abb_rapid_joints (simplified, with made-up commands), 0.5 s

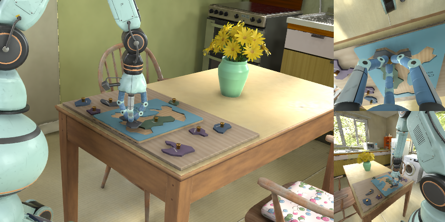R joints 30 19 131 14 22 -78, 286 -180 60, 0 0 -100, 82 58 0, 8, tips 0 -11 146, 11 6 146, -11 6 145. Torso joints 188. Base. Camera -706 -1003 598, 76 53 -37, 59 -81 6
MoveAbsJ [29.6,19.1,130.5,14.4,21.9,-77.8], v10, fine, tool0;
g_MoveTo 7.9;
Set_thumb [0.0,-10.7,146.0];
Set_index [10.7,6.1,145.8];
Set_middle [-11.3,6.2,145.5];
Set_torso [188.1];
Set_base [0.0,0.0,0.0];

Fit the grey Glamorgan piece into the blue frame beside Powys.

MoveAbsJ [29.5,20.3,130.5,15.1,20.8,-78.4], v20, fine, tool0;
g_MoveTo 0.0;
Set_thumb [0.0,0.9,140.0];
Set_index [-4.6,-2.6,136.4];
Set_middle [3.4,-1.7,136.8];
Set_base [-0.1,0.3,0.0];
